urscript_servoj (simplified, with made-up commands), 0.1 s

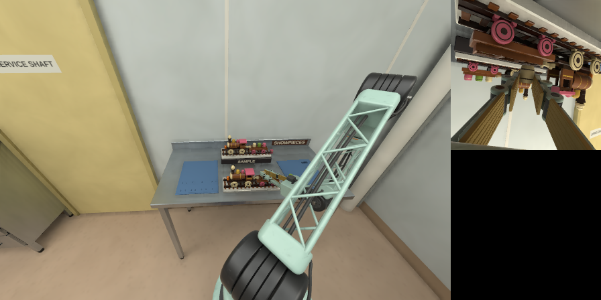R joints 102 60 137 103 78 -17, 236 -596 1012, 90 -35 -26, 36 93 0, 27. Torso joints 244. Base. Camera 31 137 1691, 48 -67 -57, -81 -58 0
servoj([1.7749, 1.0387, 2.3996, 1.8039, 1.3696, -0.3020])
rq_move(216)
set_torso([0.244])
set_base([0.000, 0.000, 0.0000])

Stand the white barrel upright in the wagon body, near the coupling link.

servoj([1.7748, 1.0605, 2.3910, 1.8072, 1.3731, -0.3150])
rq_move(226)
set_base([0.000, 0.000, -0.0001])
